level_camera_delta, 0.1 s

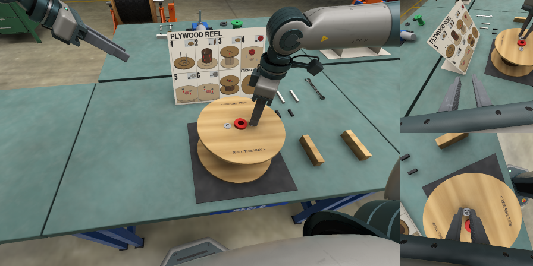R 174 418 380, 0 100 0, -42 0 -91, 18. L -233 278 518, 57 74 36, 54 0 -84, 29. Base. Camera 1449, 0 79 61, 100 0 0

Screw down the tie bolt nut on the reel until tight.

R500507500500496500500 L500500500
